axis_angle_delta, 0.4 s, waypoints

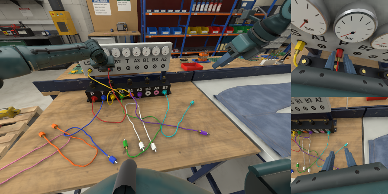R 460 -372 301, 51 13 -85, 25 -97 1, 32. L 719 130 201, 71 -2 -70, -1 -100 1, 26. Base. Camera 114 -13 449, 77 -11 -63, -15 -99 0

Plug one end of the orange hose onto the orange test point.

right position: 0.0 0.0 0.0
left position: -4.5 3.2 2.0; rotation: 0.02 0.14 0.99 5.3; gripper: 2.6
base: 0.0 0.0 0.0
